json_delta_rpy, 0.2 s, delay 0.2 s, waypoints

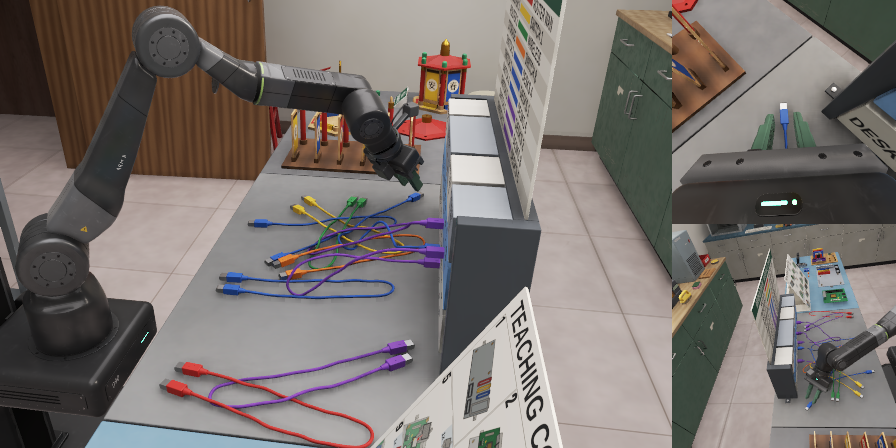R 687 329 49, 39 48 -78, 78 -63 0, 27. Base. Camera 699 -855 591, -13 87 -48, 99 14 0

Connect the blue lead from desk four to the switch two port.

{"arm": {"position": {"x": 4.4, "y": 5.3, "z": -15.0}}, "base": {"forward": -0.3, "left": 0.0, "turn_left": 0.0}}
